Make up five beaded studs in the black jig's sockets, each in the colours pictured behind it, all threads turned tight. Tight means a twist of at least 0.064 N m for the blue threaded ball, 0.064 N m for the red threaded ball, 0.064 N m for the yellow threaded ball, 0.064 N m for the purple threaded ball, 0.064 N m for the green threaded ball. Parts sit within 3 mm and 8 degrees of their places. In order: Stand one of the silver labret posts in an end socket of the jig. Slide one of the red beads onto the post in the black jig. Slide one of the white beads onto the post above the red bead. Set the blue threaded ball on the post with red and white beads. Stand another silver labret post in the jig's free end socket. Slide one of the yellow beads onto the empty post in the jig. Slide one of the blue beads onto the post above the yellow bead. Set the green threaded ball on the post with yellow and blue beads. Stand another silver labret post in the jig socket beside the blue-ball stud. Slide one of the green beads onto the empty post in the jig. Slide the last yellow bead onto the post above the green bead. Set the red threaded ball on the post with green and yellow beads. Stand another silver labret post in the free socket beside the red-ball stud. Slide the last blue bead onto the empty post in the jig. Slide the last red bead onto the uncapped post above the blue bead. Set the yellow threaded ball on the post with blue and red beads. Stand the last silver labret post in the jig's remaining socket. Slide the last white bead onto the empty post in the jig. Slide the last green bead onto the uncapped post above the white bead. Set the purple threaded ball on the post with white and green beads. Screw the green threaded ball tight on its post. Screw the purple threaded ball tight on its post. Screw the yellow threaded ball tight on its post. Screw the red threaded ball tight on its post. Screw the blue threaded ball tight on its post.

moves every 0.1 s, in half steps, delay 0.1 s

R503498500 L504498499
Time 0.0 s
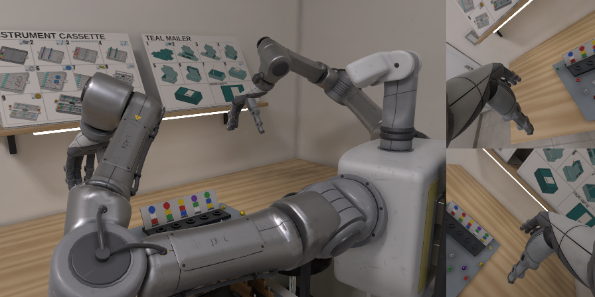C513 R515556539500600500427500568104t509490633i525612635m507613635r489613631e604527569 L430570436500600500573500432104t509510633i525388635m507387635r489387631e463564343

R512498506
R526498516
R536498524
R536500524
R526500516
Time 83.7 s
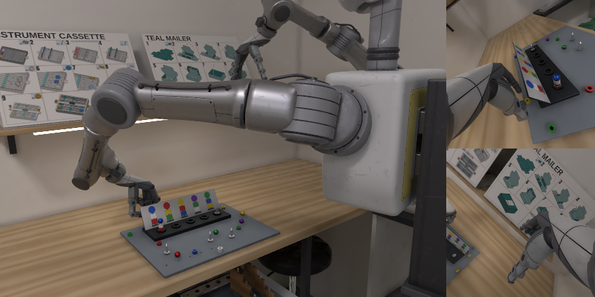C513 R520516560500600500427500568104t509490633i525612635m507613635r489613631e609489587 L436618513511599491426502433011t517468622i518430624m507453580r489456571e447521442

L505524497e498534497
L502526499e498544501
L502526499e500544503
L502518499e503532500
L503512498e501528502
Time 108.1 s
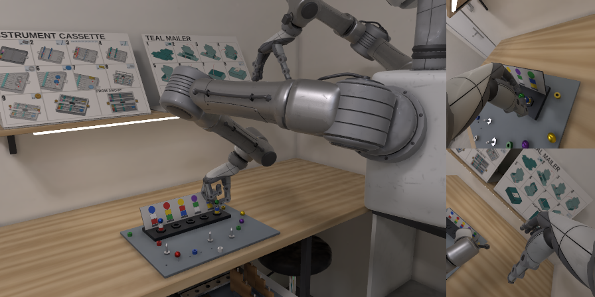C513 R537516546500600500427500568104t509490633i525612635m507613635r489613631e626489573 L492614525498600500600502502002t518462623i518435624m507452569r489455561e480521458

L500506497
L500506497
L500504497
L500502497500502500500
L499500496500512500500t500495498
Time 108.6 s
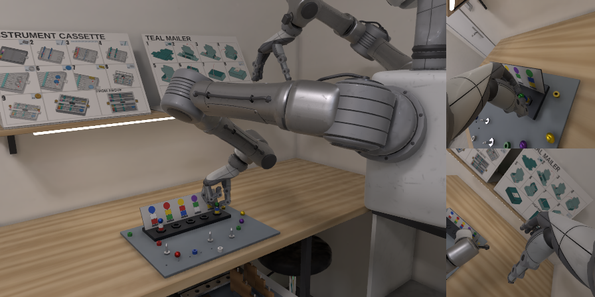C513 R537516545500600500427500568104t509490633i525612635m507613635r489613631e626489573 L492616525498600500600502502002t518462623i518435624m507452569r489455561e480522458

L499500496500524500500t500495498
L500500497500534500500t500495498
L500500497500542500500t500495499e483488475
L499500496500550500500t500495499
L500500497500556500500t500495499
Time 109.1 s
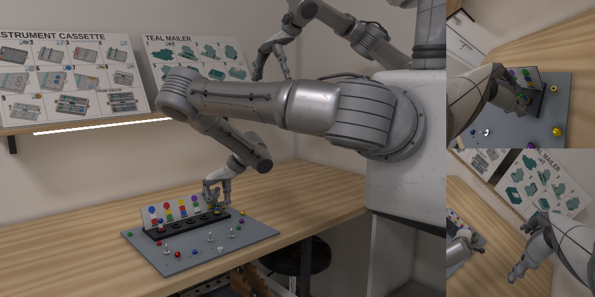C513 R537516545500600500427500568104t509490633i525612635m507613635r489613631e626489573 L492616525498600500598502478002t518462622i518435624m507452569r489455561e477520454

L498500497502558499500t500494498e476490456
L498500497502560499500t500494498
L499498498500562497500t500494498
L499498498500562497500t500495498e477492453
L499500496502558499500t500495498
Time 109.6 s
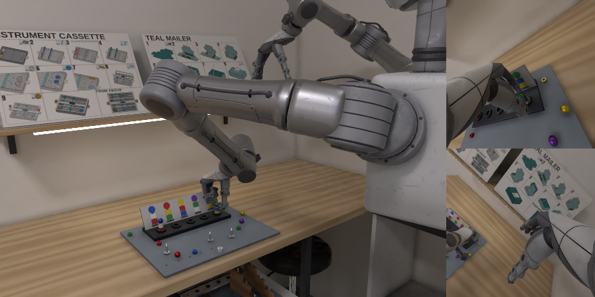C513 R537516545500600500427500568104t509490633i525612635m507613635r489613631e626490573 L491616525498600501572502431002t518462622i518435624m507452569r489455561e471517443

L500500497502552499500t500495499
L499500498502540499500t499495499
L499498498502528499500t499495499
L500498497499514498500t499494498
Lt499494498
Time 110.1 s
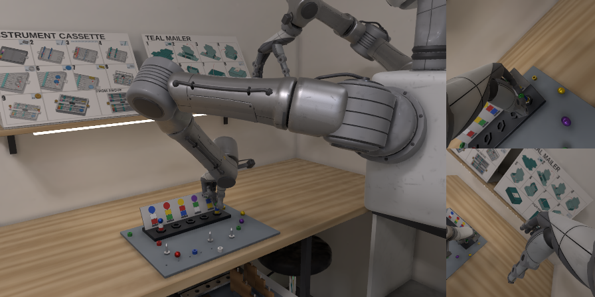C513 R537516545500600500427500568104t509490633i525612635m507613635r489613631e626489573 L491616525499600502538502407002t518462622i518435624m507452569r489455561e467516434

Lt499495498
Lt499495498
Lt500496499i501504499
Lt500499500i500501500
Lt500501500i500499500
hold
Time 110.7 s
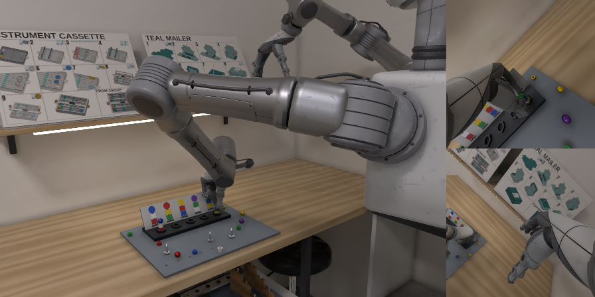C513 R537516545500600500427500568104t509490633i525612635m507613635r489613631e626489573 L491616525499600501536501407004t517463623i518434624m507452569r489455561e467516434

Lt500501500
Lt500501500i500499500
Lt499503500i499497500
Lt499504500i499496500
Lm500500501r500500501
Li500500499m500501505r500501505
Li500501500m500500507r500502507
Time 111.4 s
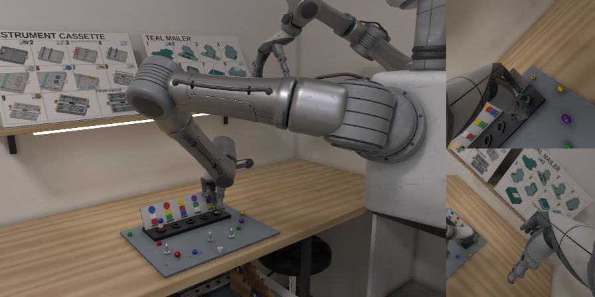C513 R537516545500600500427500568104t509490633i525612635m507613635r489613631e626489573 L491616524499600501536501407010t517467623i518430624m507452570r489455562e467516434

Li500501500m500500507r500502507
L500494497m500500506r500501505
L500474490e501478494
L498456477503500500500e499464481
L496462442503496500500r500500501
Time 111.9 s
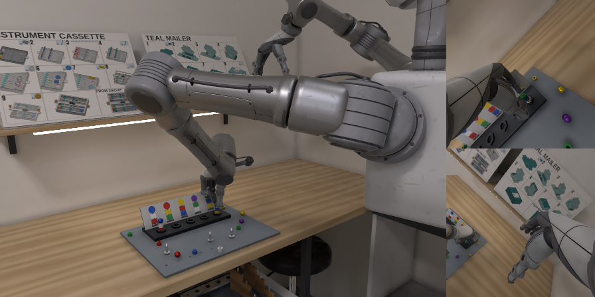C513 R536516546500600500427500568104t509490633i525612635m507613635r489613631e626489573 L491613523499600501536502407009t517467623i518430624m507453579r489457571e467514434

L492482405503494500500
L491496386503492500500m500500501
L489500383504492502500e482508401
L490508388503492500500e487512402
L493518395501492502500
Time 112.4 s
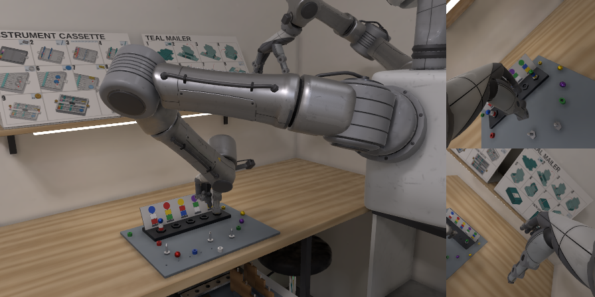C513 R536516545500600500427500568104t509490633i525612635m507613635r489613631e626489573 L488609498497600505542506409009t517467623i518430624m507454580r489457571e462511412

L495528423501494502500
L498534455
L501524480
hold
L502498499500498500500
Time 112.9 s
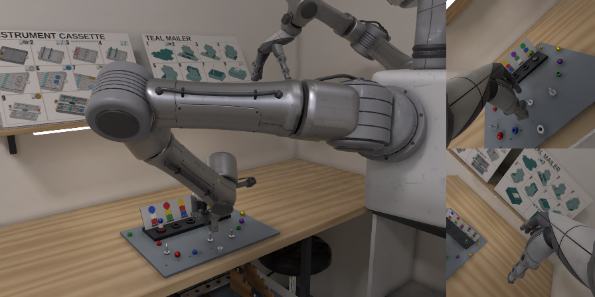C513 R536516545500600500427500568104t509490633i525612635m507613635r489613631e626489573 L487616484497600506545507411009t517467623i518430624m507454580r489457571e461518396

hold
hold
hold
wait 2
L503498500
hold
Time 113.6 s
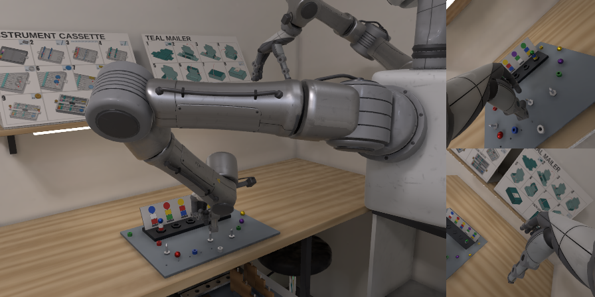C513 R536516545500600500427500568104t509490633i525612635m507613635r489613631e626489573 L487616484497600506546507411009t517467623i518430624m507454580r489457571e460519396

hold
hold
L503510500
L503520500
L500526500
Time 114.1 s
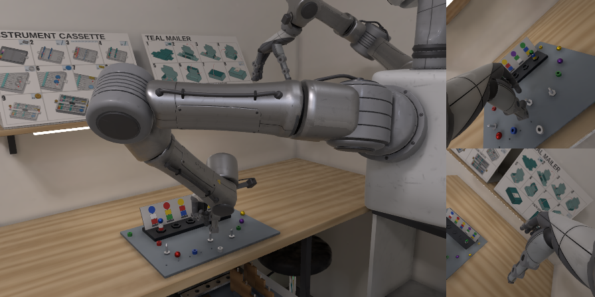C513 R537516545500600500427500568104t509490633i525612635m507613635r489613631e626489573 L487617485497600506546507411009t517467623i518430624m507454580r489457571e460519396

L502526499e498518511
L502522499
L502518499
L502510499
L502504499
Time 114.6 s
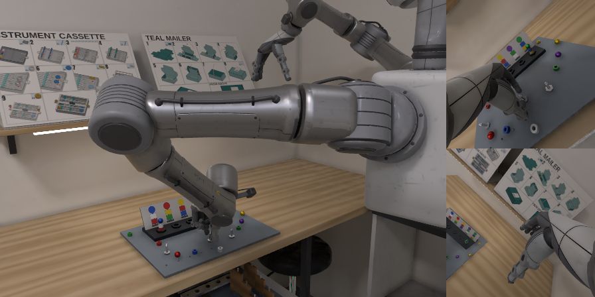C513 R536516545500600500427500568104t509490633i525612635m507613635r489613631e626489573 L487623485497600506546507411009t517467623i518430624m507454580r489457571e460524398

hold
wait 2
Lt501496500i501504500
Lt501494500i501505500
Li501506500
Lt501494500i500506500
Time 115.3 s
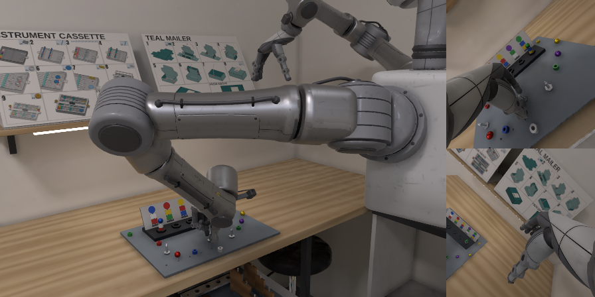C513 R536516545500600500427500568104t509490633i525612635m507613635r489613631e626489573 L487624485497600506546507411005t517464623i519433624m507454580r489457571e460525398

Lt501494500i500506500
Lt501494500i500506500
Lt501494500i501506500
Lt500497499i500503498
Lt500495497i501505496m500499498r500500498
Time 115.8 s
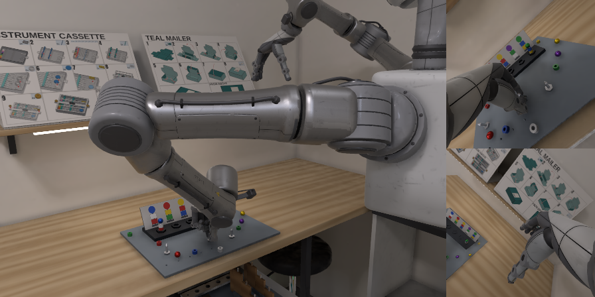C513 R536516545500600500427500568104t509490633i525612635m507613635r489613631e626489573 L487624485497600506546507411000t518458623i519439625m507454580r489457571e460525398

Lt501492496i502508495m500500496r500500497
L501488502500506500500t501492496r500500497
L496466505500514500500t501492497m500500497r500500497
L479452515500522500500t501492497m500500497r500500497
L453454530500532500500t501492497m500500497r500500497e507446495
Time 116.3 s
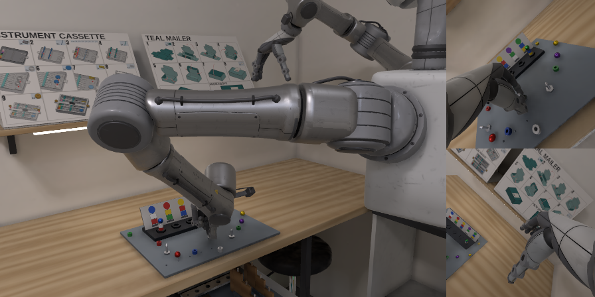C513 R536516545500600500427500568104t509490633i525612635m507613635r489613631e626489573 L486621485497600506541507409000t518457622i520440624m507453576r489457568e460522397

L433468544500540500500t501492497m500500497r500500497e505452507
L425482553500544500500t501492497m500500497r500499497e503474522
L424496556502542499500e500496534
L426504552502540499500t501492497m500500497r500499497
L441512541500536500500
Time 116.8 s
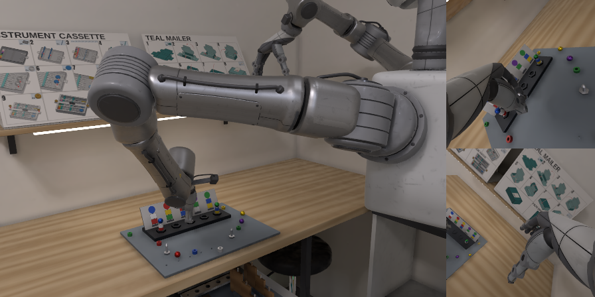C513 R536516545500600500427500568104t509490633i525612635m507613635r489613631e626489573 L470614497499600507507507401000t518457622i520440624m507453571r489456563e461513400

L464520525500526500500
L484518511502514499500t501492497m500499498r500498499
hold
L502500499501500502500
hold
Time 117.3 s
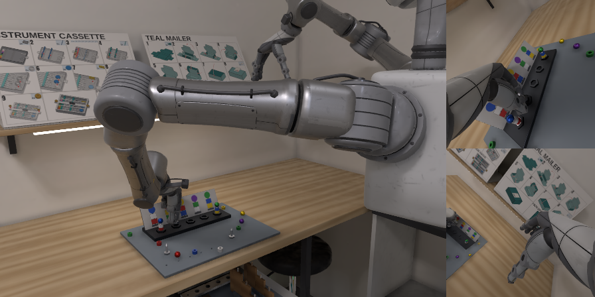C513 R536516545500600500427500568104t509490633i525612635m507613635r489613631e626489573 L460618504501600507487507401000t518457622i520440624m507452568r489454561e461518406

hold
L503500498505496504500
L502502496509492506500
L501504494
L502504496
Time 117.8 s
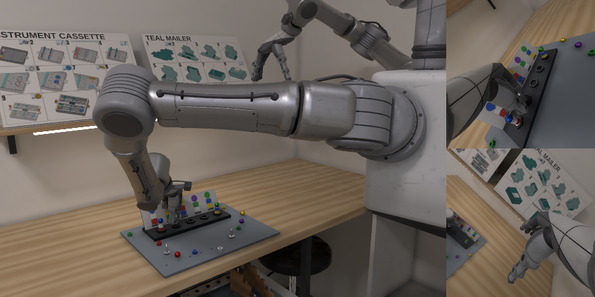C513 R536516545500600500427500568104t509490633i525612635m507613635r489613631e626489573 L460619504498599510490510401000t518457622i520440624m507452568r489454561e460521403

L502506499
L502506499
L502504499
L502504499
hold
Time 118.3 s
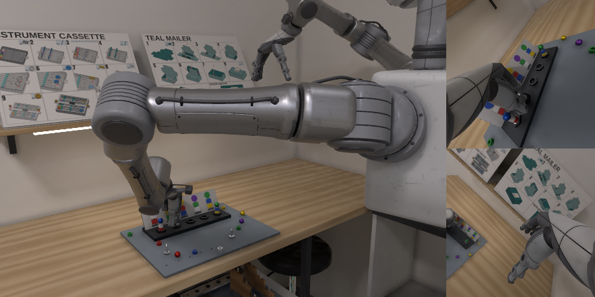C513 R536516545500600500427500568104t509490633i525612635m507613635r489613631e626489573 L460621503498599511490511401000t518457622i520440624m507452568r489454561e460523402

hold
hold
Lt501496498i500504498
Lt500500499i500501500
Lt500501500i500499500
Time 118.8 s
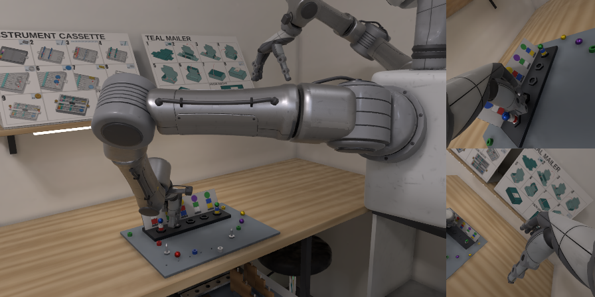C513 R536516545500600500427500568104t509490633i525612635m507613635r489613631e626489573 L460621503498599511490511401000t518457622i520440624m507452568r489454561e460523402

hold
Lt500501500i500499500
Li500499500
Lt499505500i500495500m500500501
Lt499509500i499492499m500501506r500502505
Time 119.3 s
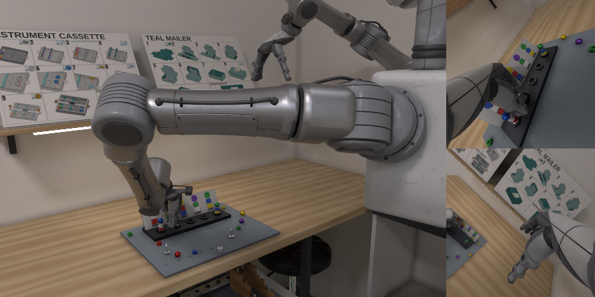C513 R536516545500600500427500568104t509490633i525612635m507613635r489613631e626489573 L460621503498599511491511401000t518459622i520438624m507452568r489454561e460523402

Lm500502508r500501506
Lm500501508r500501506
Li499499500m500500506r500501506
Lm500499504
Lr500501503
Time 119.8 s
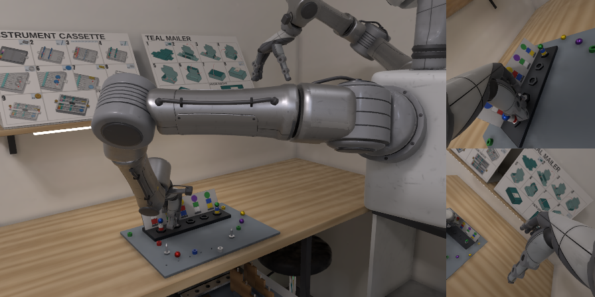C513 R536516545500600500427500568104t509490633i525612635m507613635r489613631e626489573 L460621503498599511491511401010t517468622i519430623m507454577r489455568e460523402

Lm500500502
L502484499m500500501r500500501
L499458498
L485436496497498500500
L461426490494498499500
